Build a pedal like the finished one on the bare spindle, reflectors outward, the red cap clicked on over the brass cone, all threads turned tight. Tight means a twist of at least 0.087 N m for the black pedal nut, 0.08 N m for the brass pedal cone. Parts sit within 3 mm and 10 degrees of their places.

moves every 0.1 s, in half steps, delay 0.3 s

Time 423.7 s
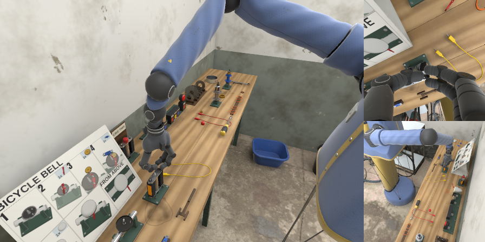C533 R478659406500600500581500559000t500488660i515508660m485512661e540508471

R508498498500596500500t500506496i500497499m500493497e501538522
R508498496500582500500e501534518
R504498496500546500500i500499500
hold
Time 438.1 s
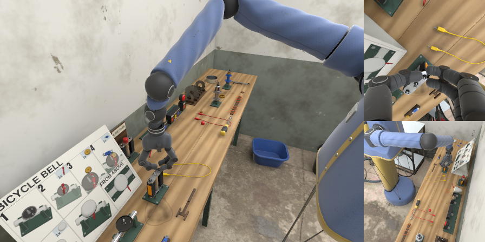C533 R478659407500600500593500537005t500485659i515512660m485514660e540512474

R508500501500596500500t500505496i500497498m500495497
R508498500500598500500t500507496i500496498m500494497
R510498497500598500500t500506496e504540526
R508498496502594500500t500507496m500493496e501534518
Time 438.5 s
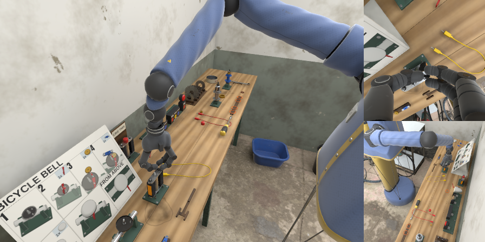C533 R478659406500600500588500547001t500488660i515509660m485513661e540512474

R506498496500566500500e501528514
R502498496500526500500i500499500
hold
hold
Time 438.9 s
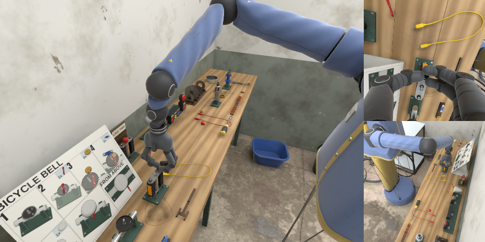C533 R480659407500600500594500465000t500488659i515505658m485513661e541520480

Rt500506497
R500498498500490500500t500503499m500497499
R498498498500456500500t500499500i500501500m500501500
R496498498500422500500t500498500i500502500m500502500
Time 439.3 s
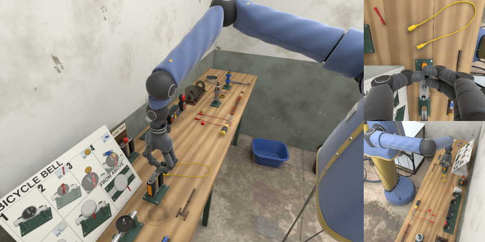C533 R480659407500600500589500455000t500488659i515505658m485513661e541521481

R496498496500408500500t500496500i500504500m500504500e494468474
R496498496502404500500t500496500i500505500m500503500
R494496494500402502500t500505499i500500502m500494499
R496496494500406502500i500499502m500494499e497470476
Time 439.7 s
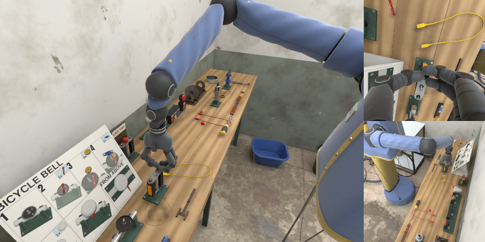C533 R479659407500600500599500485000t500488659i515505658m485514661e541518479

R498498496500446500500m500494499
R504498500500524500500t500501499i500501501m500499499
R508500501500580500500t500503497i500499499m500496497e504534528
R508500501500598500500t500506495i500498498m500495496e504540530
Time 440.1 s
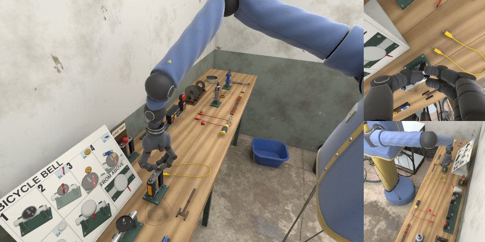C533 R478659406500600500583500556000t500488660i515508659m485513661e540510472

R508498500500598500500t500507495i500496497m500495497e504542530
R508498498500596500500i500497498m500494497e501542524
R508498496500592500500t500506497m500495498e501538520
R506498496500558500500t500502499i500501501m500498499
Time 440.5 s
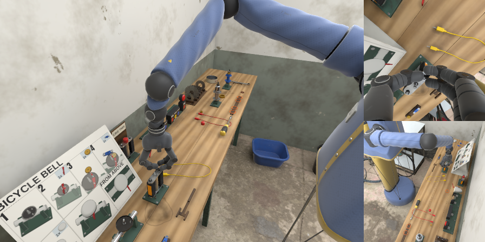C533 R479659407500600500597500526000t500487660i515507660m485512661e540514476

R502498498500512500500t500499500i500502501m500501500
R498498498500462500500t500497500i500504501m500502500
R496498498502424500500t500496500i500505501m500503500
R494496496502408500500i500506501m500502500e492468472
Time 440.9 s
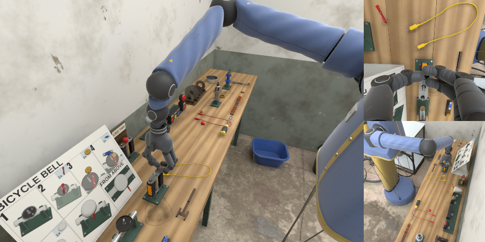C533 R480659407500600500591500458000t500488659i515504657m485513661e541521481

R494498496500404500500i500506501m500500499
R496498494500404500500t500506499i500497501m500494499e494466472
R496496494500406500500i500496501
R498496494500440500500m500495500
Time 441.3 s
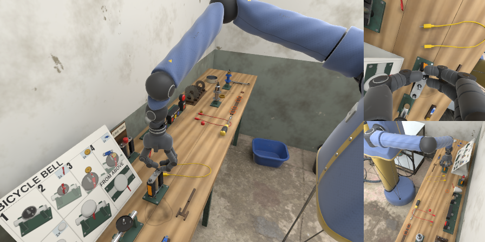C533 R479659407500600501600500502005t500485659i515509659m485515661e541516477

R502498500500516500500t500501499i500501500m500499500
R506498502500576500500t500503498i500500499m500497498e506532530
R508500501500596500500t500505496i500498498m500495497
R508498500500598500500t500506495m500495496e504540528
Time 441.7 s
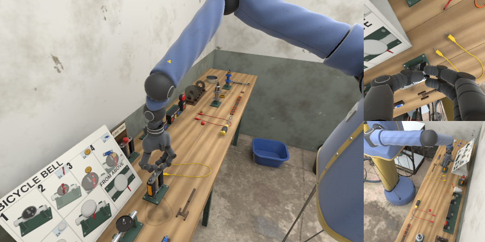C533 R478659406500600501580499561000t500488660i515508660m485513661e539509472

R508498498500596500500t500507495i500496498m500494496e503536524
R508498496502592500500t500506497i500498499m500494497
R506498496500560500500t500502499i500500501m500497499
R502498496500518500500t500499500i500502501m500500501
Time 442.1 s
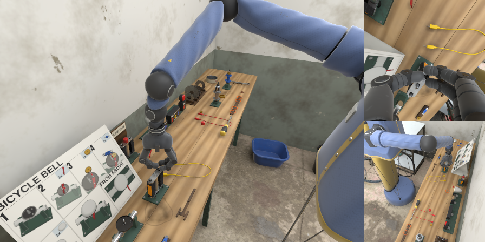C533 R479659407500600500600500499000t500488659i515507659m485513661e541517478

R500498498500468500500t500497500i500504501m500501500
R496498498500428500500t500496500i500505500m500503500
R494498496502408500500m500502500e495466476
R494496496502404500500i500505501
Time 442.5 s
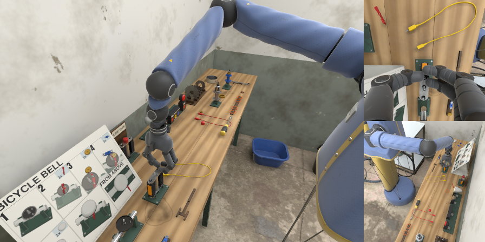C533 R480659407500600500590500456000t500488659i515505658m485513661e541521481

R496496494500404500500t500506499i500497501m500494499e494464470
R496498494500406502500t500506500
R498498496500432502500
R502498500500508500500t500501499i500501500m500499499
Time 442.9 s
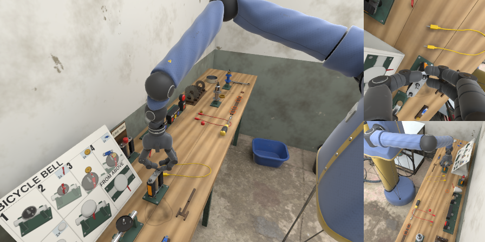C533 R479659407500600501598499519006t500484659i515510659m485515661e540515476

R506498502500572500500t500503497i500500499m500497498e501532522
R508498501500596500500t500505495i500499498m500495496
R508498500500598500500t500506495i500497498
R508498498500598500500t500507496i500497499m500494497e504540526
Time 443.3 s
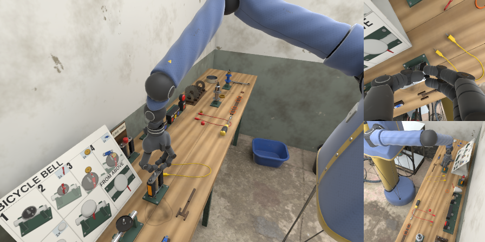C533 R478659406500600501584500554000t500487660i515507660m485512661e540510473

R508498496500594500500e503534522
R506498496500564500500
R502498496500526500500m500493497
Ri500499499m500492496
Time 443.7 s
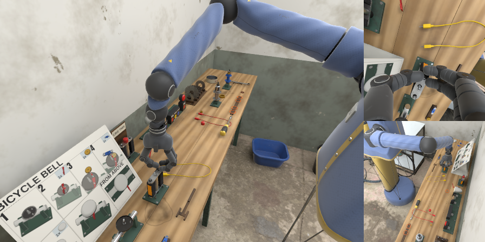C533 R479659407500600500600500491000t500488659i515506658m485513660e541519479

hold
Ri500499500m500493497
Rt500503498m500497498
R502498498500496500500t500499500i500501501m500501500
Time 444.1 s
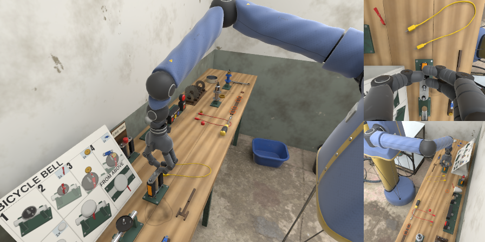C533 R480659407500600500589500454000t500488659i515505658m485513661e541522481

R500498498500468500500t500498500i500503500m500502500
R496498498500430500500t500496500i500504500m500503500
R494498498502410500500i500504500e492468472
R494496496502404500500i500506501m500501500
R494496494500402500500t500506499i500499502m500494499
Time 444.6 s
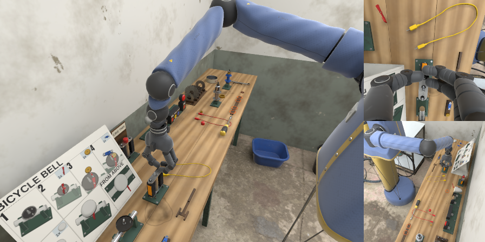C533 R480659407500600500591500459000t500488659i515504658m485513661e541521481

R494496496500406502500e496468474
R498498496500428500500
R502498498500498500500t500501499i500501500m500499499
R506498500498568500500t500503497i500500499m500497498e504530526
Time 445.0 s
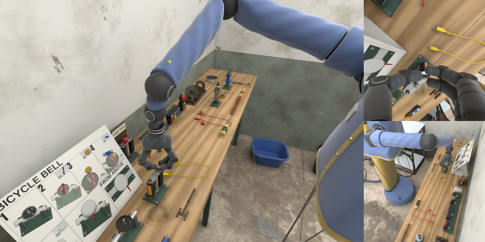C533 R479659407500600501596499526006t500484659i515510658m485516661e540513475

R508498501498594500500t500505496i500499498m500495497
R508498500500598500500t500506496i500497498
R510498497502598500500i500497498m500494496
R508498496502596500500m500494497e501536518
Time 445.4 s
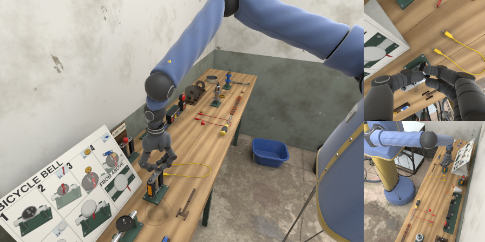C533 R478659406500600500588500548000t500488659i515508660m485513661e540512475

R506498496500568500500t500503498i500499500m500497498
Rt500499500i500502501m500499500
R500498498500478500500t500498500i500504501m500502500
R496498498500434500500t500496500i500505501m500503500
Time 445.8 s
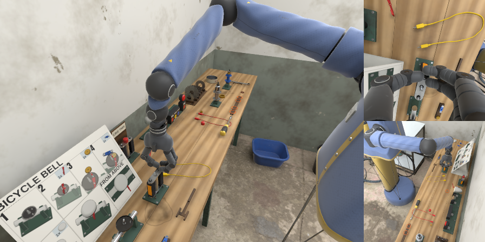C533 R480659407500600500597500475000t500488659i515505658m485513661e541521480

R494498498502410500500t500497500i500505500e492468474
R494496496502404500500i500505501m500501500
R496498494500404500500t500505500i500497502m500495500
R496498496500406500500t500506500i500497502e496468474
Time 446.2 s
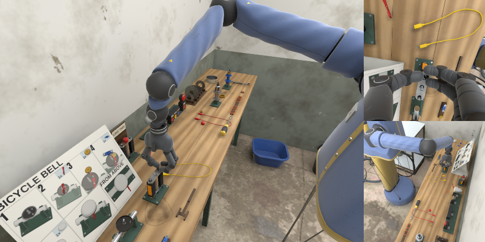C533 R480659407500600500598500478002t500486659i515508658m485514661e541520480

R496496496500422500500i500496501m500494499
R500496496500490500500t500501499i500499500m500497499
R506498500500562500500t500502498i500499499m500497498e503528524
R508500501500594500500t500505496i500497498m500495497
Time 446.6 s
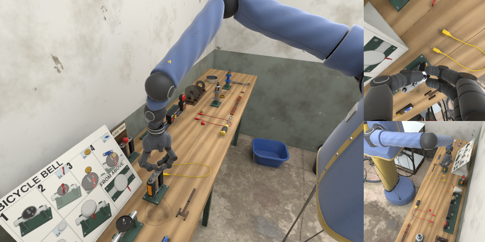C533 R478659407500600500587500549001t500487659i515509660m485512661e540511473

R508498500500598500500t500507495i500496497m500494496e504540528
R508498498500598500500e504538526
R508498496500596500500i500497499e501542522
R506498496500572500500t500503498i500499500m500496498e501532516
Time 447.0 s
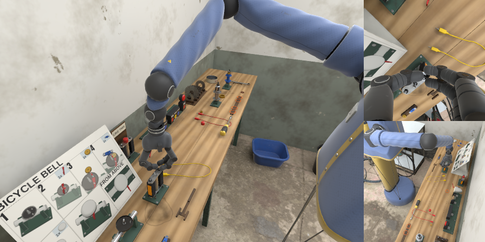C533 R479659407500600500594500533000t500487660i515508660m485512661e540515476

R504498498500532500500t500499500i500502501m500499500
R500498498502484500500t500498500i500504501m500501500
R496498498502438500500t500496500i500505501m500503500
R494498496500412500500i500505500m500504500
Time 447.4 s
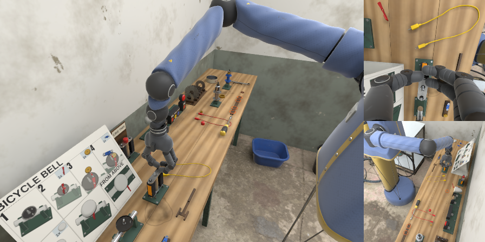C533 R480659407500600500591500458000t500488659i515504658m485513661e541522481

R494496496500404500500t500498500i500506501m500502500e497466478
R496496496500402500500t500505499i500498501m500495499
R496498494500404500500t500506499e494466470
R496498496500418500500t500506500i500496501m500494499
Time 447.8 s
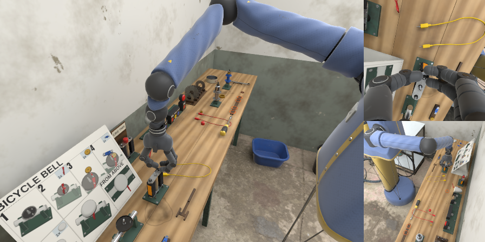C533 R479660407500600500600500494004t500485659i515508659m485515661e541518479

R500496498500484502500t500500499i500501500m500499499
R506498500500558502500t500502498i500500499m500497498
R508498501500592500500t500504496i500498498m500495497e504538530
R508498500500598500500t500506496i500496498m500495497e504538528
